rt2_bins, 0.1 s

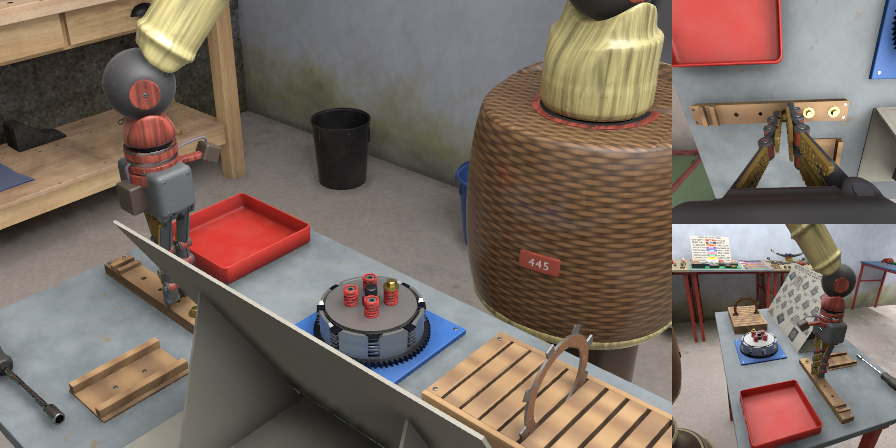R 566 -365 45, -1 1 -100, 17 99 0, 6. Camera 1154 331 620, -71 -51 -49, -57 82 -3

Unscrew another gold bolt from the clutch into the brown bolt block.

0 128 128 126 128 128 128 255
